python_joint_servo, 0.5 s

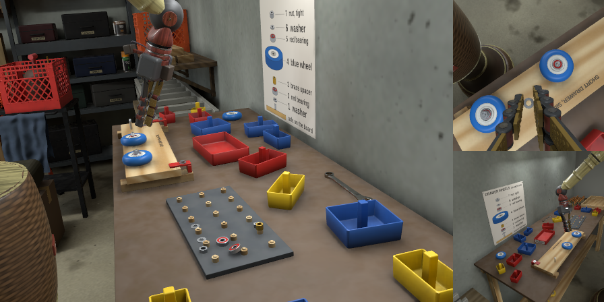R joints -9 7 32 96 18 62 38, 472 147 133, -29 24 -93, 65 76 -1, 15. Torso joints 210. Base. Camera 274 -959 387, 35 88 -31, 92 -39 -7
arm.servo_j([-0.152, 0.117, 0.558, 1.669, 0.323, 1.078, 0.667])
arm.gripper.move(0.015)
torso.move(0.210)
base.move(0.000, 0.000, 0.000)

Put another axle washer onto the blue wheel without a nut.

arm.servo_j([-0.331, 0.162, 0.573, 1.647, 0.396, 1.005, 0.762])
arm.gripper.move(0.012)
